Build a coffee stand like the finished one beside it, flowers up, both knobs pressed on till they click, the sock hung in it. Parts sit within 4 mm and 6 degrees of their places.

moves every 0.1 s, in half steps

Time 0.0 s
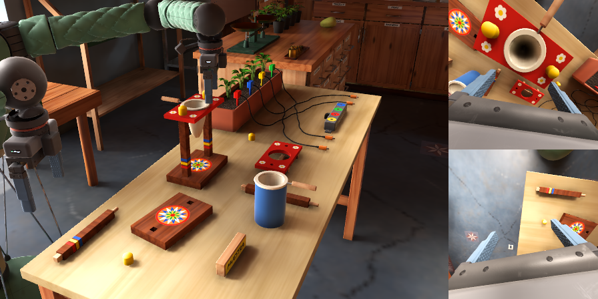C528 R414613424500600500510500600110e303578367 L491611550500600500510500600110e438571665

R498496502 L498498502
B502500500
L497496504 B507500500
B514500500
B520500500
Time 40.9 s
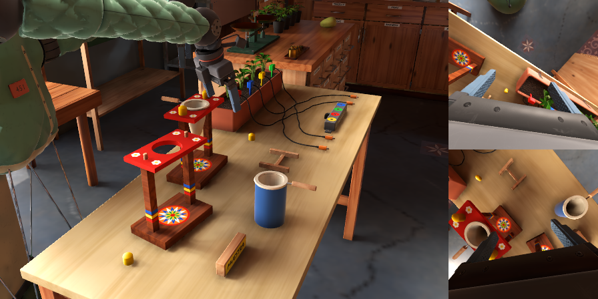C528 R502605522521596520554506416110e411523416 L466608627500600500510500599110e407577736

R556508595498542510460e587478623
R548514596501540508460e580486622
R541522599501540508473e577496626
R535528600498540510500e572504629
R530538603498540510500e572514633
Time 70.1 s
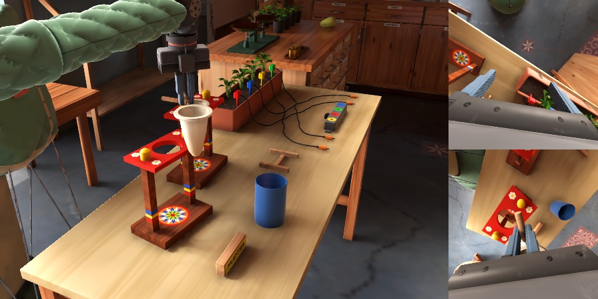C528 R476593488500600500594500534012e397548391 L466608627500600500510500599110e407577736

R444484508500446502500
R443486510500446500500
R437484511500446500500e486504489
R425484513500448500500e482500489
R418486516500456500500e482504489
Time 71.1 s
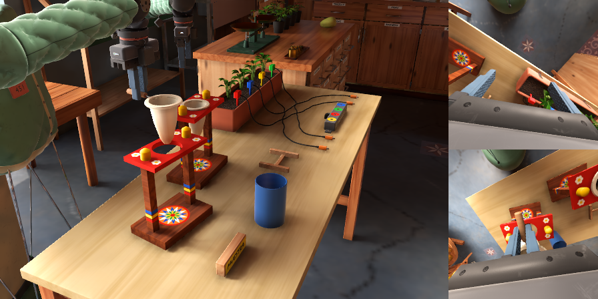C528 R450591493500600499558501581012e388550385 L466608627500600500510500599110e407577736

hold
R496496499
hold
hold
hold
R498514500
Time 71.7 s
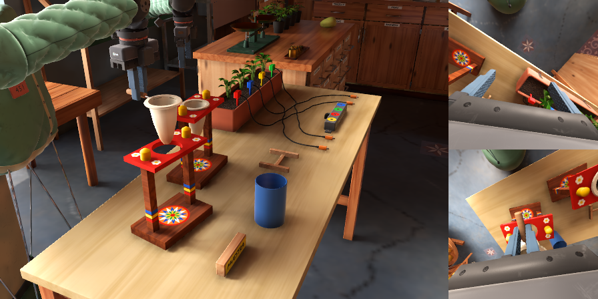C528 R450591493500600499558501581012e388550385 L466608627500600500510500599110e407577736

R498534500502500500500
R498556498
R498574498502500502500e509534494
R496576499502500502500e511530498
R498570500502500500500e511530498
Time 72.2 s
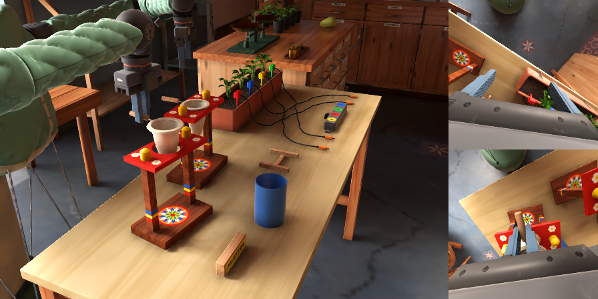C528 R450608493498600500558501581012e389557383 L466608627500600500510500599110e407577736

R498558500502500500500e509526497
R496546499
R496528499
R498518500
hold
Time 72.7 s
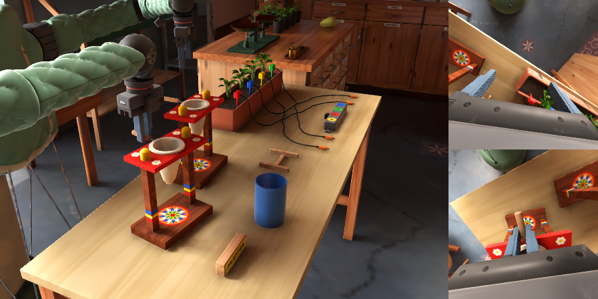C528 R450619493498600501558500581012e389562382 L466608627500600500510500599110e407577736

hold
hold
R498500498500500500528
hold
hold
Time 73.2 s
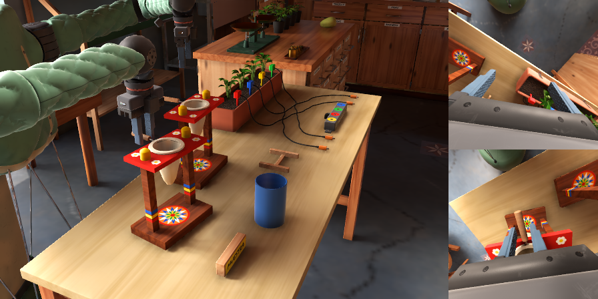C528 R450620493498600501558500581028e389562382 L466608627500600500510500599110e407577736

hold
hold
hold
hold
hold
R498476500
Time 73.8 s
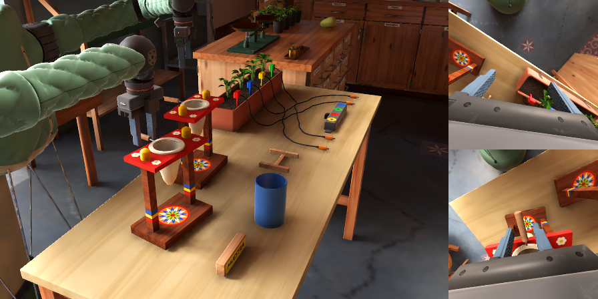C528 R450619493498600501558501581040e389562382 L466608627500600500510500599110e407577736

R495452503500500500540
R484436520
R473426540e522460522
R462420564e536446535
R455418583e548440547
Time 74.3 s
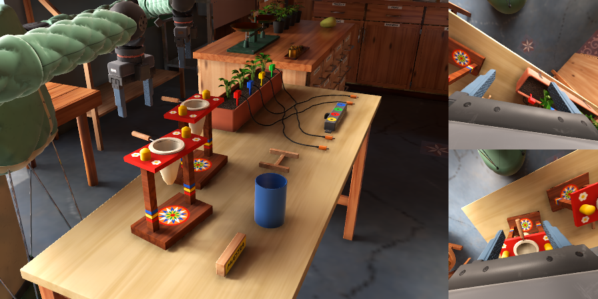C528 R443600504498600501558500581080e393552387 L466608627500600500510500599110e407577736

R456424586e552444552
R462434574e546450551
R470452554
R480470533
R490486510
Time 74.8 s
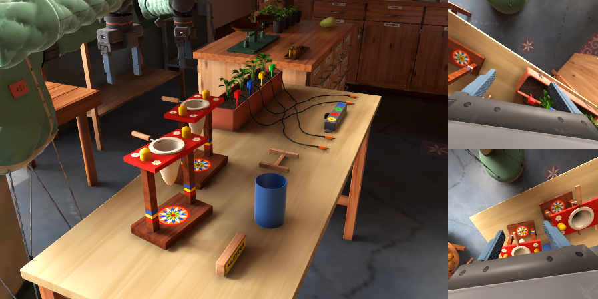C528 R436587520498600500558501581080e402539398 L466608627500600500510500599110e407577735

R496494499
hold
hold
hold
hold
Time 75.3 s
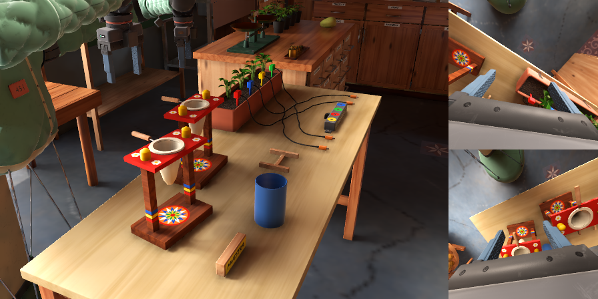C528 R436587520498600501558501581080e402539398 L466608627500600500510500599110e407577736

hold
R496498497
hold
hold
hold
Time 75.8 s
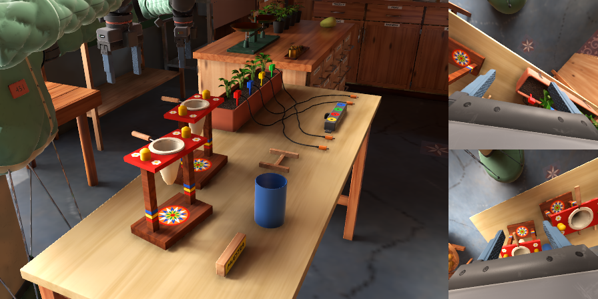C528 R436587520498600501558501581080e402539398 L466608627500600500510500599110e407577736

hold
hold
hold
hold
hold
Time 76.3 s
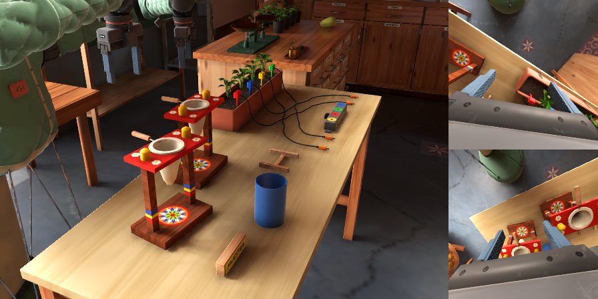C528 R436587520498600501558501581080e402539398 L466608627500600500510500599110e407577736

done
